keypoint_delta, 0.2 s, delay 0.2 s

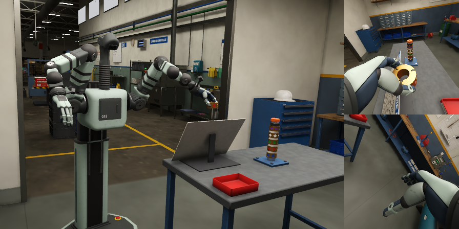R -444 250 1217, 0 100 0, 65 0 -76, 81, tips 13 -10 103, 18 89 104, 3 90 105, -11 90 102. L 226 185 1543, 51 76 -40, -61 -1 -79, 51, tips 13 -7 105, 20 -70 105, 5 -71 105, -9 -36 46. Base. Camera 546, 1 16 99, 100 -5 0

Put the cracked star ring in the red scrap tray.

R499501498 L499498498509501512491501489t503468493i499513498m500518495r500500500 B598464500
